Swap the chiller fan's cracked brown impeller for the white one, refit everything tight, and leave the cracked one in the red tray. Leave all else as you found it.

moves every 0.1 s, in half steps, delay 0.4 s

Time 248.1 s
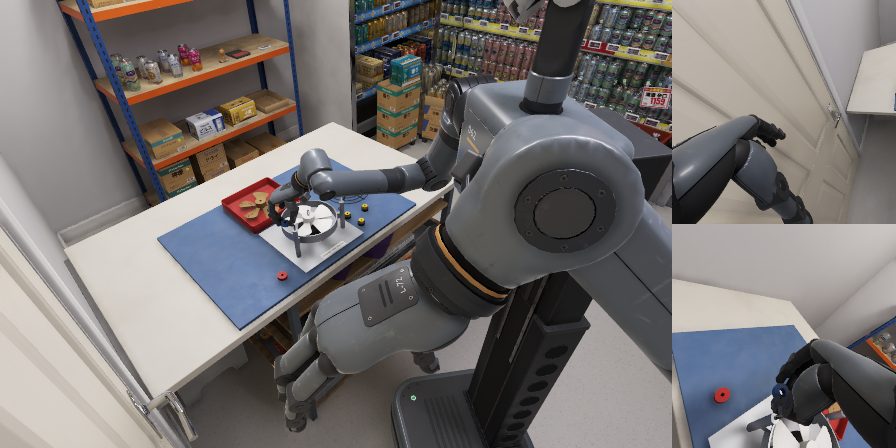C540 R454689479499600500404499529018t517530623i525565625m506565624r486542556e562663495 L501581296500600500599500512096t517513622i529394623m506393625r482393621e591594284

R522532558
R512538532
R503532513
R500518503500498500500
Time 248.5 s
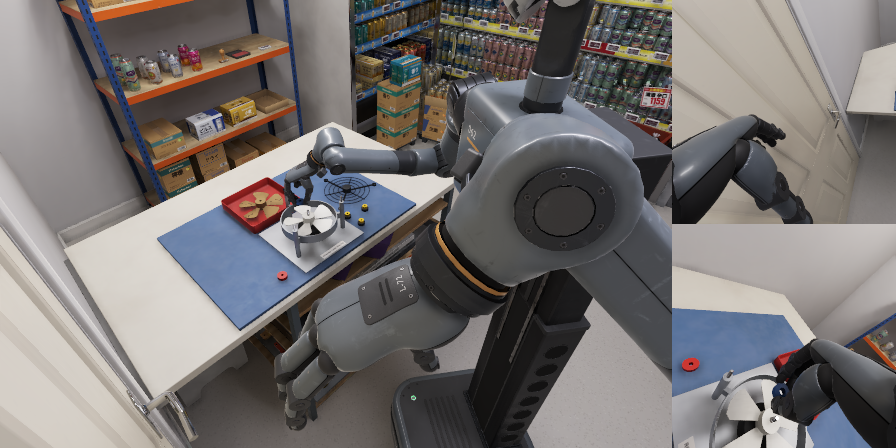C540 R465688506500600499403500526018t517530623i525565625m506565624r486542556e575659505 L501581297500600500599500512096t517513622i529394623m506393625r482393621e591594284

Rt500506499r500501500
hold
hold
hold
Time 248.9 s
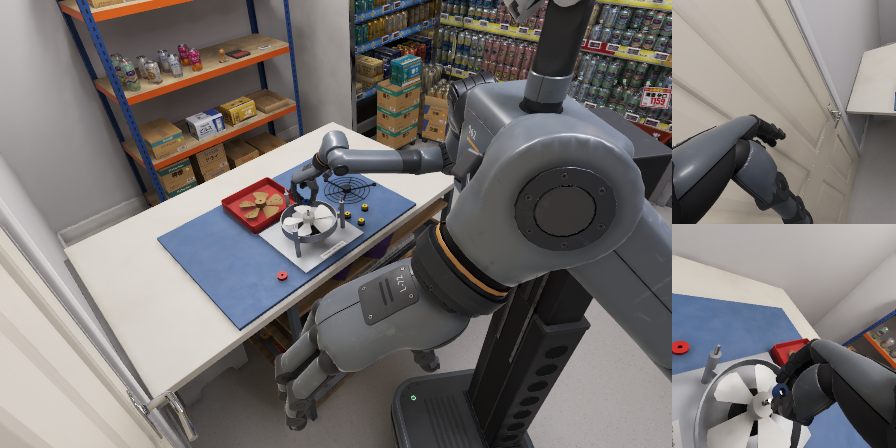C540 R467695512500600500403500526018t517530623i525565625m506565624r486542556e580658506 L501581297500600500599500512096t517513622i529394623m506393625r482393621e591594284

hold
hold
R502504499
R503508500
R503512500
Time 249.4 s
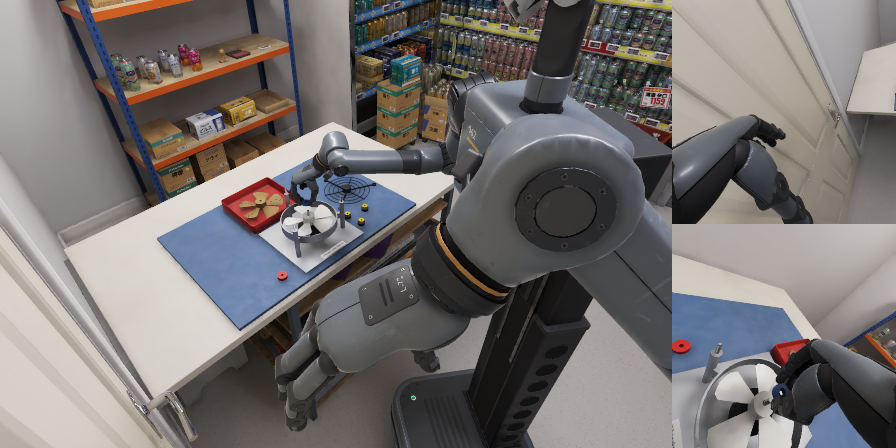C540 R467695512500600500403500525018t517530624i525564624m506565624r486543556e580658506 L501581297500600500599500512096t517513622i529394623m506393625r482393621e591594284

R503512500
R504510499
R502510499
R502510499
R500510500
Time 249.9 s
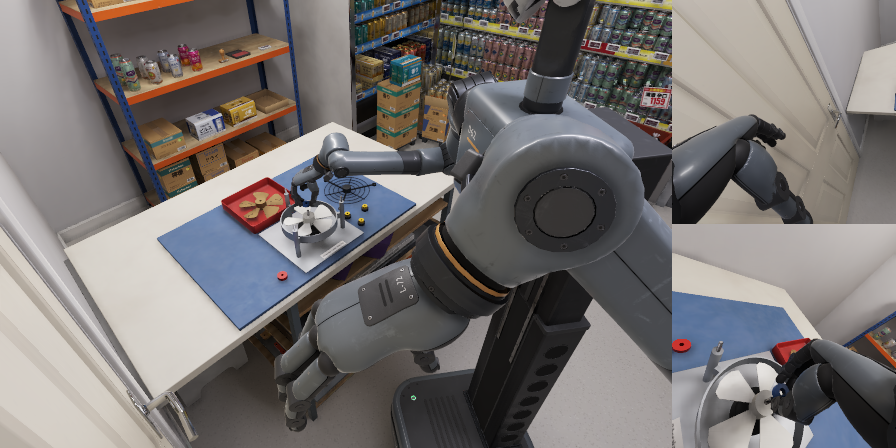C540 R468697512500600500403500525018t517530624i525564624m506565624r486543556e580658505 L501581297500600500599500512096t517513622i529394623m506393625r482393621e591594284

R500510500
R500510500
R501510502
R501512502
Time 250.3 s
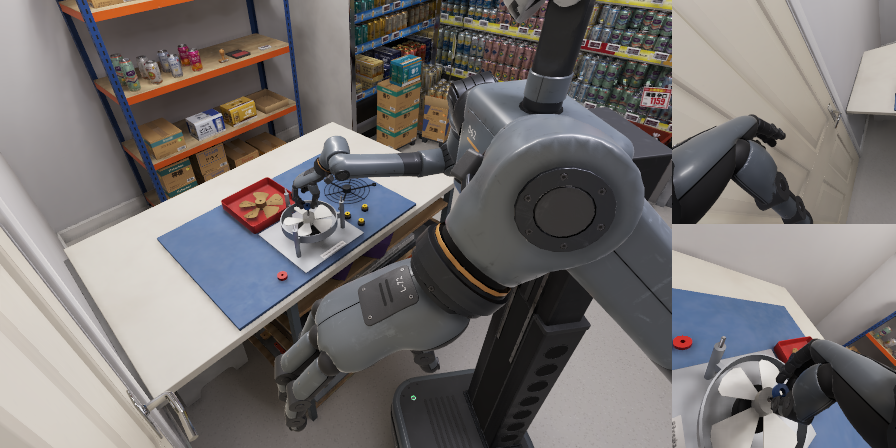C540 R468699512500600500403500525018t517530624i525564624m506565624r486543556e581658505 L501581297500600500599500512096t517513622i529394623m506393625r482393621e591594284

R500510500
R500510500
R500510500
R500510500
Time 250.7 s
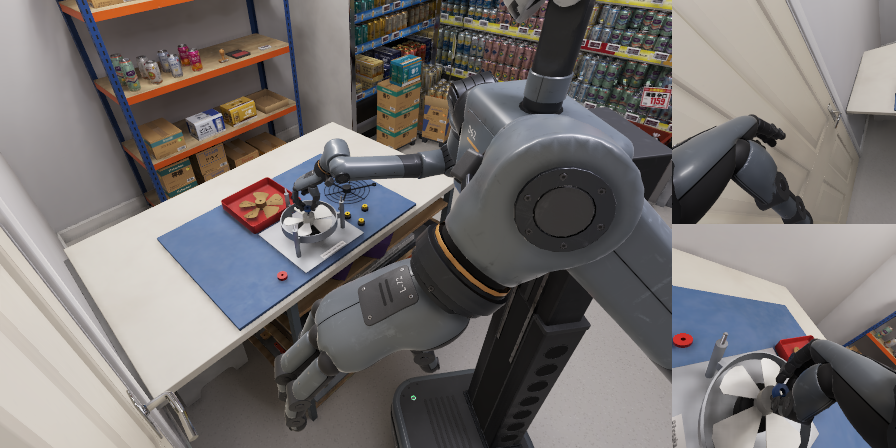C540 R468701512500600500403500525018t517530624i525564624m506565624r486543556e581659504 L501581297500600500599500512096t517513622i529394623m506393625r482393621e591594284

R500510500
R500510500
R500510500
R500510500
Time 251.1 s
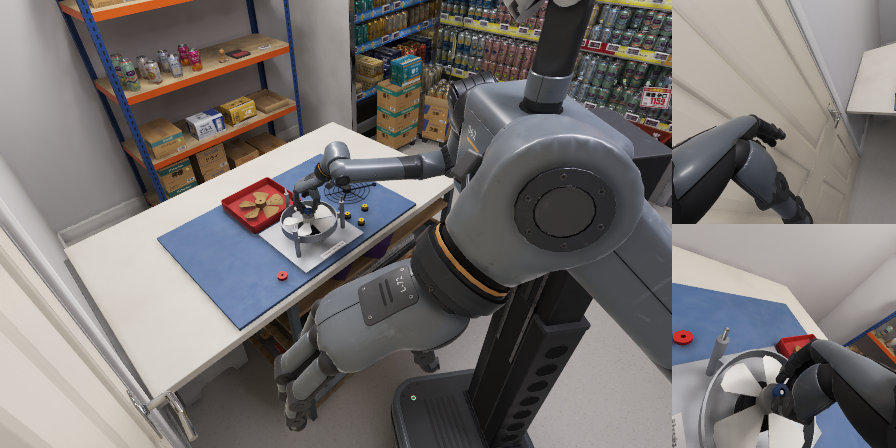C540 R468704512500600500403500525018t517530624i525564624m506565624r486543556e581659504 L501581297500600500599500512096t517513622i529394623m506393625r482393621e591594284

R500512500
R500510500
R500500500
hold
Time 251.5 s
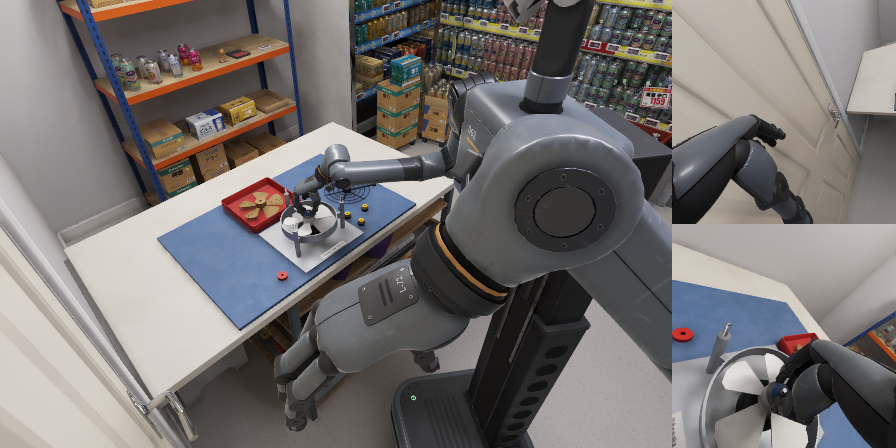C540 R468706512500600500403500525018t517530624i525564624m506565624r486543556e581659503 L501581297500600500599500512096t517513622i529394623m506393625r482393621e591594284

hold
hold
hold
hold
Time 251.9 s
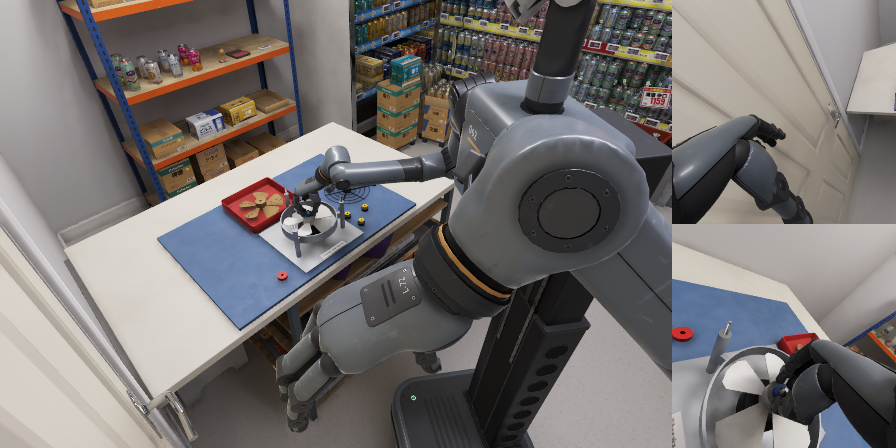C540 R468707512500600500403500525018t517530624i525564624m506565624r486543556e581660503 L502581296499600500599500512096t517513622i529394623m506393625r482393621e591594284

Rt500506498m500498499
R500500500500498500500t500502500i500499500m500499500
Rt500499500i500501500m500501500
R500500500500498500500t500499500m500501500
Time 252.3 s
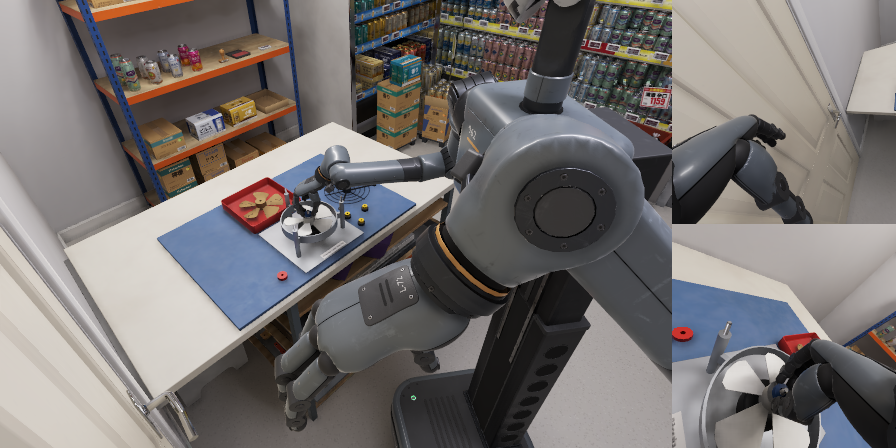C540 R468707512500600500403500525018t517530624i525564624m506565624r486543556e581659503 L501581297500600500599500512096t517513622i529394623m506393625r482393621e591594284

Rt500498500i500502500m500502500
Rt500498500i500503500m500503500
Rt500497500i500504500m500504500
Rm500502500
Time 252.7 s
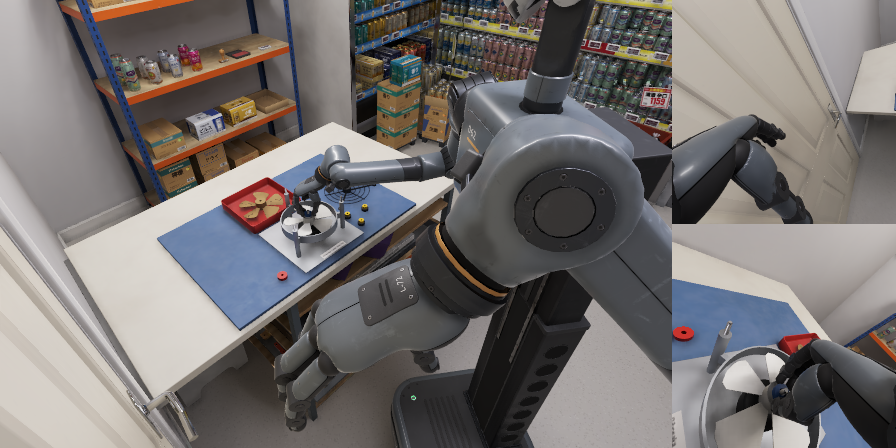C540 R468707512500600500403500524020t516529624i525564624m506565624r486543556e581659503 L501581297500600500599500512096t517513622i529394623m506393625r482393621e591594284

Rt500497500i500501500r500499501
R500490500
R502478499r500500501
R502464499t501500500r500499504
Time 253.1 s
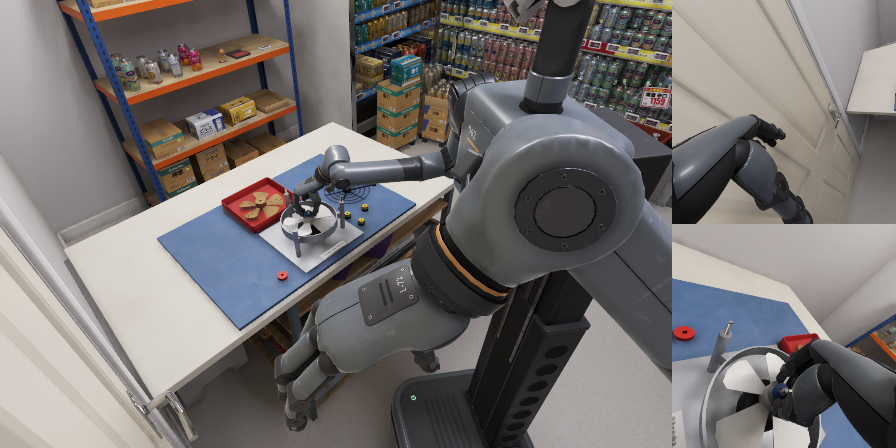C540 R468707512500600500403500523025t516526624i525568624m506569624r486543556e581659503 L501581297500600500599500512096t517513622i529394623m506393625r482393621e591594284

R499452496r500499505
R493436483i500501500r500499505
R486426462500502500500t500498499i500503500m500503500r500499505
R472438432500504500500t500497499i500504500m500504500r500499504
